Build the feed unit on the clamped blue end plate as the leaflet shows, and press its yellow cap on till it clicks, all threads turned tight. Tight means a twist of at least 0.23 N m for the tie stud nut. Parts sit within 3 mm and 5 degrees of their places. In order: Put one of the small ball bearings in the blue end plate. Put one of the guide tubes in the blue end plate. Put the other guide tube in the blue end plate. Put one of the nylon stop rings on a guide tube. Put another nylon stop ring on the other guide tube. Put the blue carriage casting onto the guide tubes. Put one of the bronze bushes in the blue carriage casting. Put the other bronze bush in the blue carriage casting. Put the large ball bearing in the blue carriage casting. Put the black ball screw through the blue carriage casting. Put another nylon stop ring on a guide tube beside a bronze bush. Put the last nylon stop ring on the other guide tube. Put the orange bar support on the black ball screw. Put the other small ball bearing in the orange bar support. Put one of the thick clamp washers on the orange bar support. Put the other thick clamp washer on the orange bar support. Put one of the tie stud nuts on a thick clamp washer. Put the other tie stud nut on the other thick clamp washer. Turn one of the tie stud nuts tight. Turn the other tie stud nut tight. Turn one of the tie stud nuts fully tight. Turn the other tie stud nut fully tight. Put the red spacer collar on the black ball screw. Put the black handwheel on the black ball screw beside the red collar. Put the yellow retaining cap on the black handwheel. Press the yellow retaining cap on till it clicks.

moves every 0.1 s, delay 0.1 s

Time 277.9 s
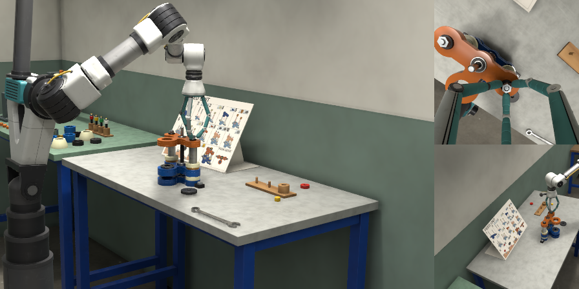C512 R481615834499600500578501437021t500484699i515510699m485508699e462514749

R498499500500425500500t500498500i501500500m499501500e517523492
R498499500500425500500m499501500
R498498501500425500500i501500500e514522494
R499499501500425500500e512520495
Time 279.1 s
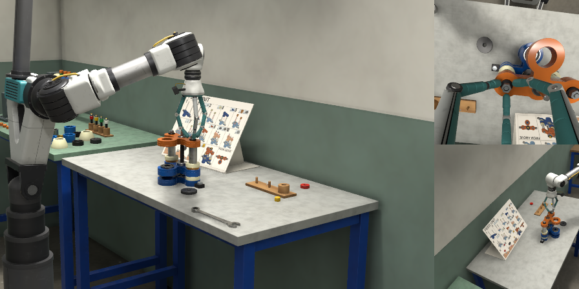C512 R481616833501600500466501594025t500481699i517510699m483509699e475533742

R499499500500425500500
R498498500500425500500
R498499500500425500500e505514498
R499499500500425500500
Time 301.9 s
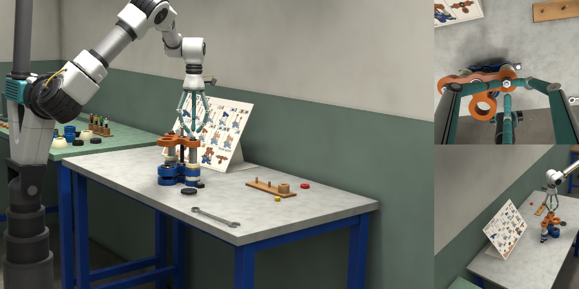C512 R481610834499600501500501400025t500482699i517508699m484511699e449502755

R498498500
Rt500499500
Rt500499501i500501501m499500500
Rt500488503i509506503m490505503
Rt500464506i531518506m469518506
Rt500441503i552530503m448530503
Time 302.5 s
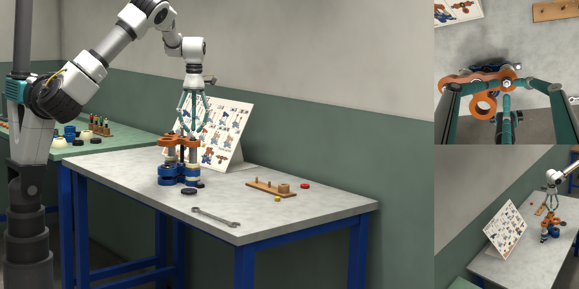C512 R481610834499600501500501400031t500478700i519511700m481511700e449501755

Rt500441497i553531497m447531497
Rt500462494i535520494m465520494
hold
hold
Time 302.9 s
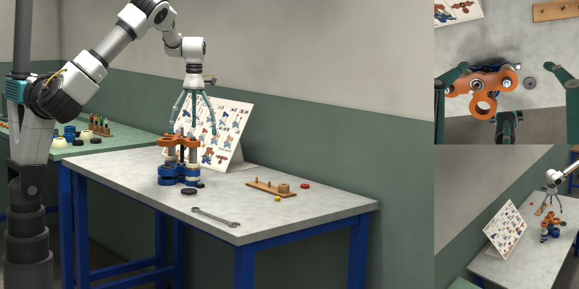C512 R481610834499600501500501400170t500408701i579546701m421546702e449501755

hold
R499497500500496500500t500503500i498499499m502499499e506504497
R499495500500492500500t500508500i493496499m507496499e512508492
R499492500500486499500t500512500i490495500m510495500e515510490
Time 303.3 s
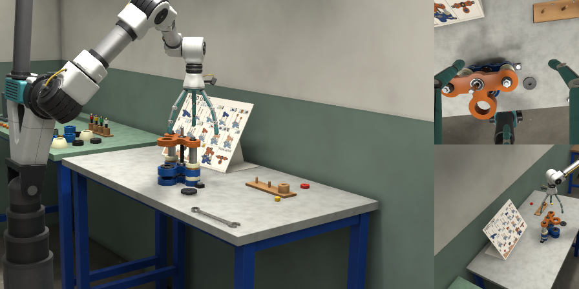C512 R481609834499600501502501400175t500406700i581547700m419547700e449502754

R498490500500481499500t500512500i490494500m510494500e513509490
R498489500500478500500t500512500i489494500m510494500
R498489501500476500500t500512500i490494500m510494500e514511491
R499490500500476500500t500511500i490494500m510494500e518515489
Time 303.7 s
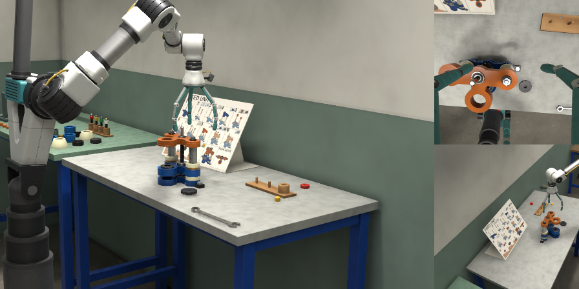C512 R481606834499600500524501403142t500423700i567539700m433539700e453504751

R499491500500476500500t500511500i490494500m510494500e517515490
R499493500500477500500t500511500i490494500m510494500
R498495501500477499500t500511500i490494500m510494500
R498498501500477499500t500512500i490494500m510494500
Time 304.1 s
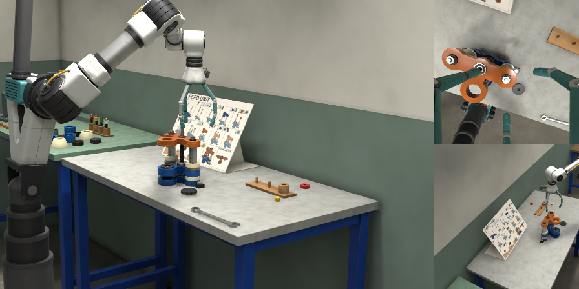C512 R481604834499600500549501413112t500438700i554531700m446531700e457508748

R498500500500476500500t500512500i490494500m510494500
R498503500500476500500t500512500i489494500m510494500
R498505500500476500500t500512493i489494496m510494497
R498507500500476500500t500512482i489494486m511494487
